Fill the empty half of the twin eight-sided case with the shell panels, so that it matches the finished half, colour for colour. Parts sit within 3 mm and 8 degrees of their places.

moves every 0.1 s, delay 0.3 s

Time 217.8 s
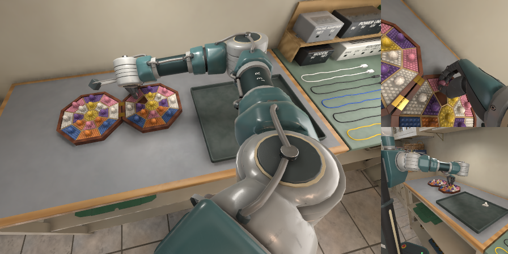C557 R442626371500600505464496593010t515533624i524558625m506558625r490543556l478542551e534565346 E454557

R500493498t500490500i500511500m500511500r500499502
R500488498t500491500i500510500m500510500r500498506l501498505
R501484499r500499504l501499504e503492501
R510482500r500499503e512490500
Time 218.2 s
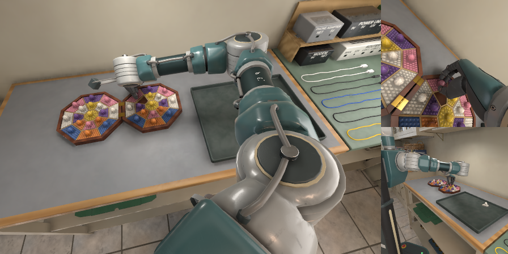C557 R442625371500600505464496593017t515530625i524562625m506562625r490543556l478541551e534565346 E454557

R522482501499501500500i499501500r500498503l500500502e523490498
R536486503499502500500r500498503e536491495
R546490504499502500500r500499503l500500502e542489492
R553494504499502500500l500500502
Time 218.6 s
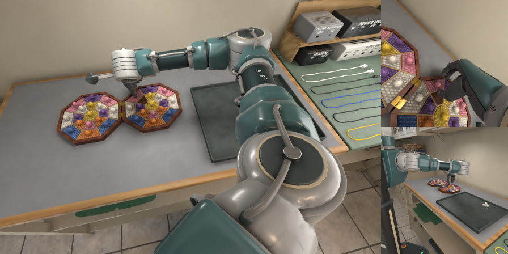C557 R443620371500600505464495593035t515522625i524572625m506572625r490541561l479540555e536562346 E454557

R557494505499503500500r500501502
R559496505498503500500l500500502
R559497505498503500500
R559497505499503500500
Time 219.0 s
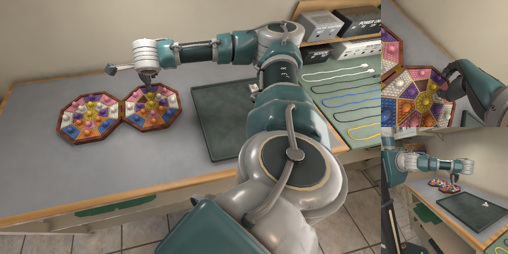C557 R461615373500600504467497594036t515521625i523572625m506572625r490539564l478540558e552557343 E454557

R559498505499503500500r500500501
R559499505
R559500505499502500500
R559501505499503500500
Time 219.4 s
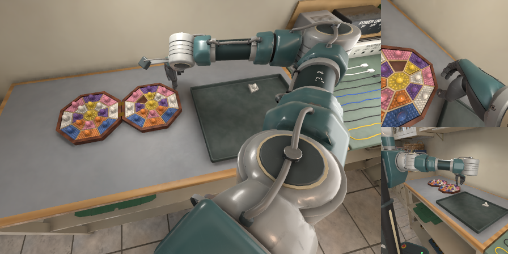C557 R484613375500600502471498596036t515521625i523572625m506572625r490540566l478539559e573553332 E454557

R559502505499503499500
R559502505500503499500
R559503505500503500500
R559504505500503500500e521489465
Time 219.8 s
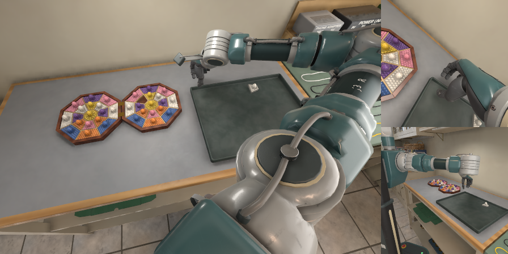C557 R508614378499600500474500597036t515521625i523572625m506572625r490540566l478540559e589547318 E454557

R560505505500503500500
R559505505500503500500
R557506505500503500500
R550505504
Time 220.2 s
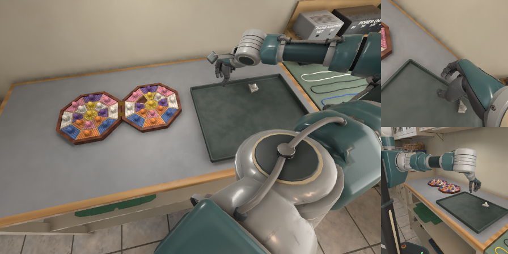C557 R532615380500600500478500598036t515521625i523572625m506572625r490540566l478540559e598541304 E454557

R541504504501502500500
R530503502
R520503501500501499500
R511501500500501499500
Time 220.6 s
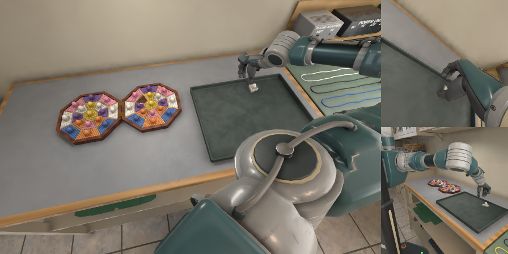C557 R555617383499600499481500598036t515521625i523572625m506572625r490540566l478540559e602536294 E454557

R505501500
R501500500
hold
hold
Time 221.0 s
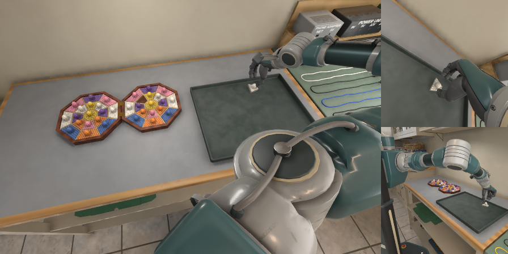C557 R565619383500600500483500599036t515521625i523572625m506572625r490540566l478540559e603535292 E454557

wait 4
R498500499
hold
hold
hold
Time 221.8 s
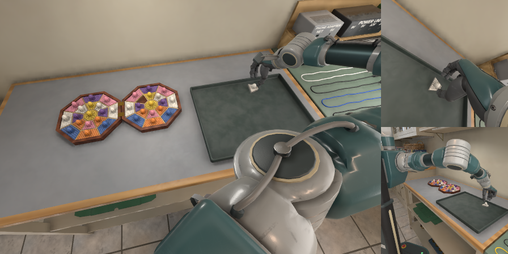C557 R566619384500600500484500599036t515521625i523572625m506572625r490540566l478540559e603535292 E454557

R499505498t500506500i500496500m500495500e501505501
R499511497
R499515498i500496500m500495500
R499515499t500505500i500496500m500495500
R499511499t500504500i500496500m500495500
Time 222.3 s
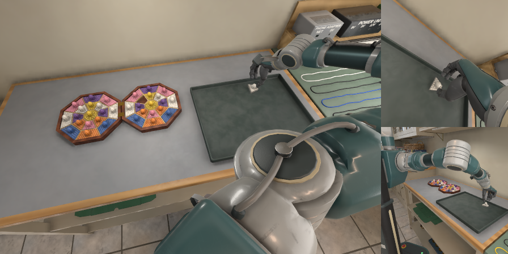C557 R566621383500600500484500599031t515524625i523570625m506570625r490540566l478540559e603536292 E454557

R499506499t500504500i500496500m500495500
Rt500504500i500495500m500495500
Rt500505500i500496500m500495500
Rt499505500i500495500m500495500
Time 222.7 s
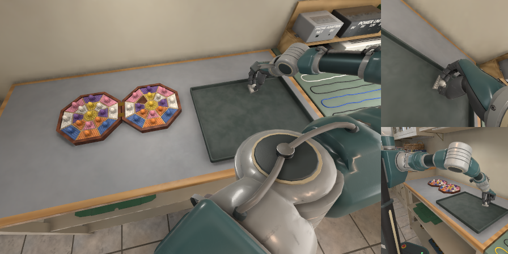C557 R566626383500600500484500599020t515530625i523565625m506563625r490540566l478540559e603538293 E454557

Rt499500500i500495500m501500500
Ri500495500m500500499
Rt500500499i500495500
Rt500504499i500499500m500498499
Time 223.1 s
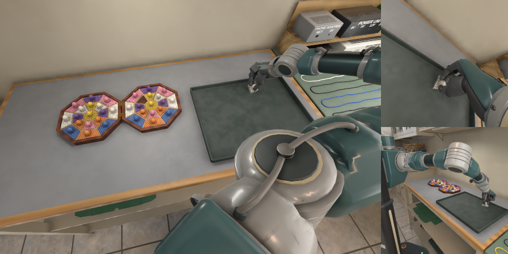C557 R565626383500600500484500599012t515533625i523560625m506560626r490540566l478540559e602538294 E454557

R499499499t501511498i500498499m500495499r500500499l501500499
R499498499t501513496i499497498m500495498r500500497l501500497
Rt501513496i499495498m499494498
R499496499t501513496m499493497r500500497
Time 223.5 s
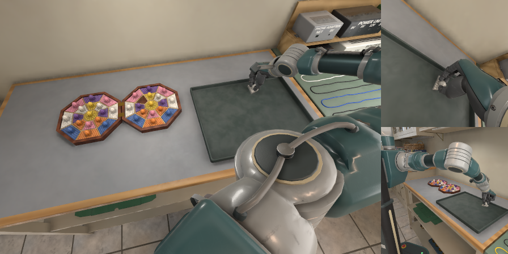C557 R565626383500600500484500599011t515532625i524557626m506560625r490540566l478540559e602538294 E454557

R499492499t501512497i499494498r500500497l500500498
R499487499l500500498
R499483499r500500497l501501498
R499482499m500493497r500500497l501501498
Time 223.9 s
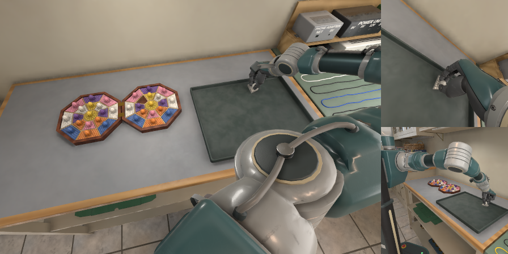C557 R565625383500600500484500599009t515535624i524557625m506560626r490540563l479540557e603538293 E454557

R499483499
R499488499r500501497l500500498
R499493499
hold
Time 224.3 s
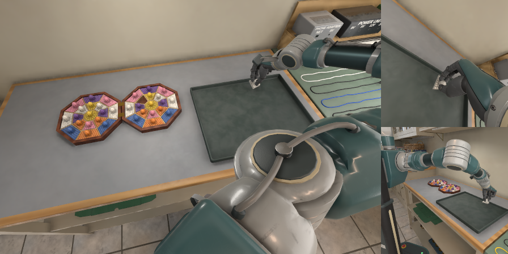C557 R565619383500600500484500599008t515535625i524557625m506560625r491540559l479541554e603535291 E454557

Rr499501499l500501499
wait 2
R491498498500501500500r500502499l500501499
R482497497500503500500
R470496496500505500500e498507509
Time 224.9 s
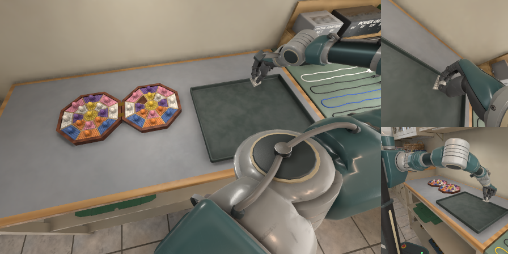C557 R565616383500600500484500599009t515535625i524557625m506560625r490541557l479541552e603534290 E454557

R462496494500507500500e497511513
R452495493500508500500e494513520
R446494492500510500500t501513495m500491496e490513527
R442495491500510500500t501515495i498493497e486514533
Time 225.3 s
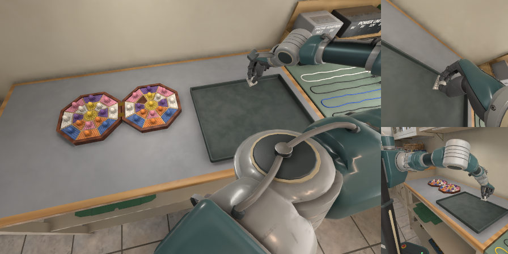C557 R559616382500600500487500599008t515535625i524557625m506560625r490543556l478542551e603536292 E454557

R441495491500511501500t501516494i498492497m500490495e482515537
R441496491501511502500
R442497490502511503500
R442497490503510505500
